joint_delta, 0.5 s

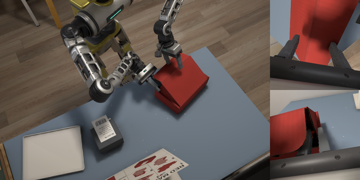R joints 85 24 -121 128 -1 -104 120, 454 -86 97, 96 -5 -27, -6 -100 -1, 15. L joints 127 16 -120 111 92 -60 -2, 449 31 165, 42 -2 -91, -90 5 -42, 70. Torso joints 354. Base. Camera 792 -608 1235, -33 34 -88, 76 65 -4

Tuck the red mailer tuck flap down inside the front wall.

R501519512546535433500500 L501500500501499500502500 B500500500
